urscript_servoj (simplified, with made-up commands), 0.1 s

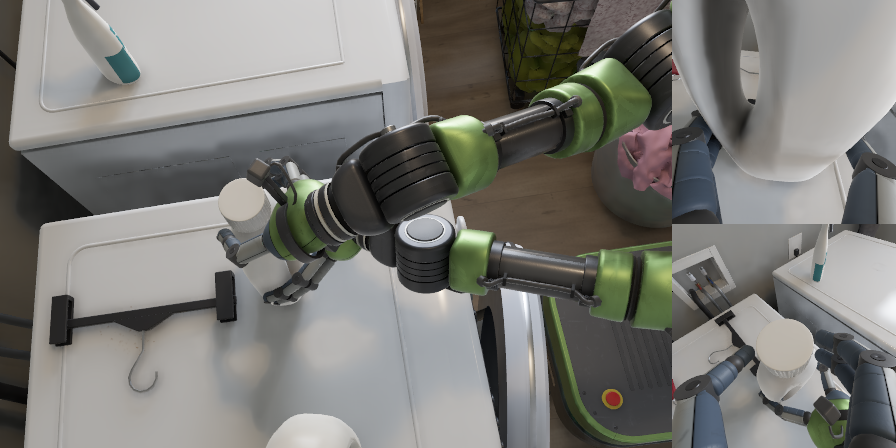R joints -23 35 78 -16 -53 133, 798 -56 1220, 62 -50 -61, -62 -78 1, 66, tips 0 -41 145, 12 42 146, -12 42 147. L joints -23 31 50 61 -22 40, 799 -63 1055, 91 0 -42, 0 -100 0, 121, tips 0 70 146, 12 -70 147, -12 -68 147. Torso joints 804. Camera 653 263 1885, 6 -39 -92, -99 12 -11
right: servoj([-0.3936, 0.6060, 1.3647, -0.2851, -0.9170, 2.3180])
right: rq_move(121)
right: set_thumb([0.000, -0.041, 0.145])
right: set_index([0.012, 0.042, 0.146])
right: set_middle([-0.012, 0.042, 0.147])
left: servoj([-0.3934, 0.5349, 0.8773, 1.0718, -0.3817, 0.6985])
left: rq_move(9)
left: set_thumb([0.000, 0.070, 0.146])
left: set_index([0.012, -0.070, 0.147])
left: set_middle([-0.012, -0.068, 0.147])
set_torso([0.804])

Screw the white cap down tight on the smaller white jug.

right: servoj([-0.2600, 0.5188, 1.5141, 0.3171, -0.9834, 1.7000])
right: rq_move(117)
right: set_thumb([0.000, -0.043, 0.145])
right: set_index([0.012, 0.043, 0.146])
left: servoj([-0.3920, 0.5343, 0.8746, 1.0903, -0.3811, 0.6847])
left: rq_move(39)
left: set_thumb([0.000, 0.040, 0.151])
left: set_index([0.012, -0.051, 0.152])
left: set_middle([-0.012, -0.037, 0.151])
